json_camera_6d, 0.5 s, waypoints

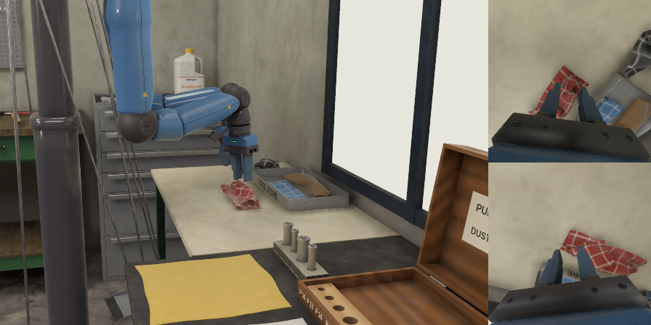R -4 39 1545, 7 97 24, -72 -12 68, 30. L -45 -4 1776, -1 97 23, 80 -13 58, 36. Base. Camera 1289, 1 -97 -23
{"right": {"position": [-0.004, 0.039, 1.545], "rotation": [-0.688, 0.223, -0.691, -0.723, -0.120, 0.681], "gripper": 0.030}, "left": {"position": [-0.045, -0.004, 1.776], "rotation": [-0.595, -0.190, 0.781, 0.804, -0.127, 0.581], "gripper": 0.036}, "base": [0.000, 0.000, 0.000]}

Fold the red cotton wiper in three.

{"right": {"position": [-0.013, 0.041, 1.549], "rotation": [-0.593, 0.293, -0.750, -0.793, -0.049, 0.607], "gripper": 0.021}, "left": {"position": [-0.044, -0.001, 1.777], "rotation": [-0.552, -0.197, 0.811, 0.834, -0.116, 0.539], "gripper": 0.030}, "base": [0.000, 0.000, 0.000]}
